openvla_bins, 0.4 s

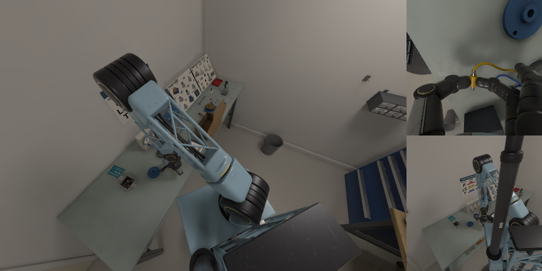R -206 242 996, -8 55 83, -68 -64 36, 8, tips 0 -19 157, 30 95 176, 0 12 159, -30 94 176. Base. Camera 987, 0 -60 -80

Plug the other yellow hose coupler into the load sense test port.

135 126 131 134 74 65 0 128 128 128 128 128 128 128 128 128 128 128 128 128 128 128
